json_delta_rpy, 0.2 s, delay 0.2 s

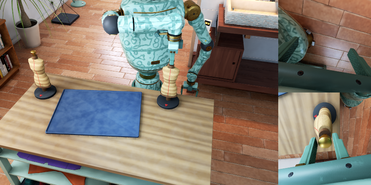R 427 -12 1131, 0 0 -100, -92 39 0, 35. L 12 358 462, 0 0 -100, 47 88 0, 110. Base. Camera 1453 -477 1862, -73 21 -65, 27 96 0

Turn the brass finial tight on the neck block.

{"right": {"position": {"x": -0.2, "y": 0.1, "z": 1.0}, "rotation": {"roll": 0.0, "pitch": 0.0, "yaw": 25.5}}}
